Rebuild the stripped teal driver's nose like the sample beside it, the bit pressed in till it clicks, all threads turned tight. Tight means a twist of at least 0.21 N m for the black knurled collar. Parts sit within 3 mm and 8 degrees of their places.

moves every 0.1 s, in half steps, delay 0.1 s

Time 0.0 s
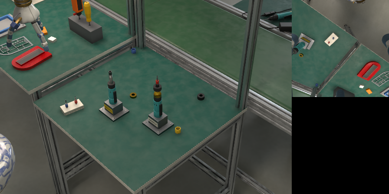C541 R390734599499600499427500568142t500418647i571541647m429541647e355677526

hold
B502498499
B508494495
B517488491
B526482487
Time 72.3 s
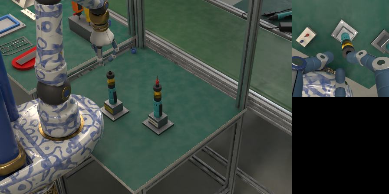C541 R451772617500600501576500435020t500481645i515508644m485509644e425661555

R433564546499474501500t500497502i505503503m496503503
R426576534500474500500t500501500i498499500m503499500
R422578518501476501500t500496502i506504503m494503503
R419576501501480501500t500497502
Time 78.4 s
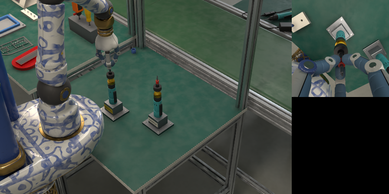C541 R456775612500600500591500458006t500491646i510506646m489506646e427661556

R499516501
R499514501
R500512500
R500510500
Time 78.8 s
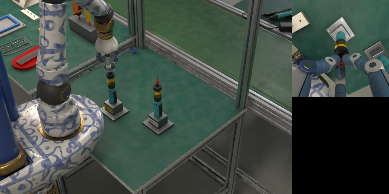C541 R456778612500600500591500458006t500492646i510506646m489506646e428662558

R500512500
R500512500
R500506500
R500502500
R500498500
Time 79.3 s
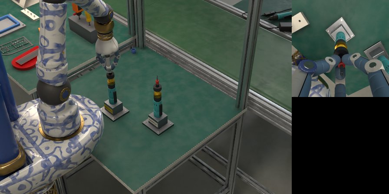C541 R456779612500600500591500458006t500492646i510506646m489506646e428662558

R500494500
R500494500
Rt500512493i482492488m517492490
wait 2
R500498500t500506497i490496495m509495495
R500500500500498500500t500500501i500499500m500499500
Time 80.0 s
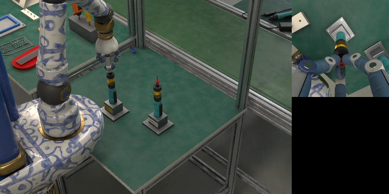C541 R456779612500600500591500458006t500492646i510506646m489507646e428662558

Rt500499500i501500500m499500500
Rt500498500i501501500m499501500
Rt500498499i501501499m499501499
Rt500497499i502501499m498501499
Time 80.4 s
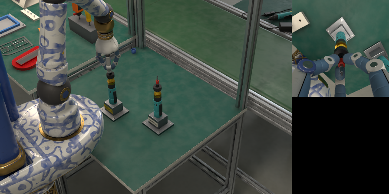C541 R456779612500600500591500459011t500489647i511507647m487507646e428662558

Rt500490500i508504500m492505500
Rt500488501i509505501m491505501
R500486500t500494501i505502501m495503501
R500466500t500493500i506503500m494504500
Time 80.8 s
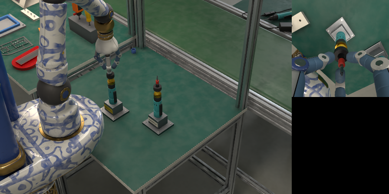C541 R456779612500600500591500459025t500481647i517510646m481511646e428662558

R499442499t500490500i509505500m491506500
R499424496t500485500i513508500m486508500
R494416489t500483500i515509500m484509500
R487420479m490506500
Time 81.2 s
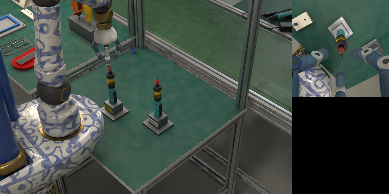C541 R456765612500600500591500459052t500467647i528516647m469518647e424660551

R485434476m496502500
R487452479
R493474487
R497490494
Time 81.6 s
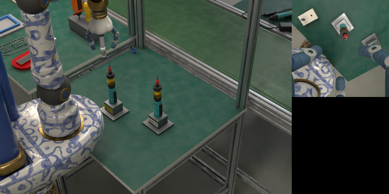C541 R453752607500600501591500459070t500457647i537521647m463521647e416660541

hold
hold
hold
hold
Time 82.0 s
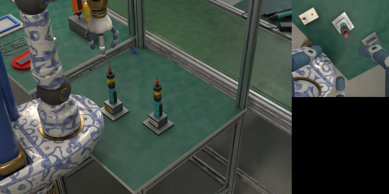C541 R453752607500600500591500459070t500457647i537521647m463521647e416660541

hold
hold
hold
hold
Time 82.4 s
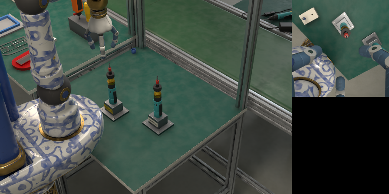C541 R453752607500600500591500459070t500457647i537521647m463521647e416660541

done
